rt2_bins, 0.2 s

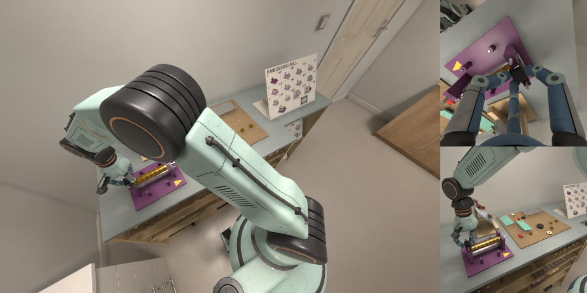R 415 395 120, 0 3 -100, 84 55 2, 22, tips 0 -13 147, 26 14 149, -11 7 148. Base. Camera 33 176 691, 50 -27 -82, -47 -88 0

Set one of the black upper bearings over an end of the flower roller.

0 128 128 127 127 126 128 243 128 128 128 128 128 128 128 128 128 128 128 128
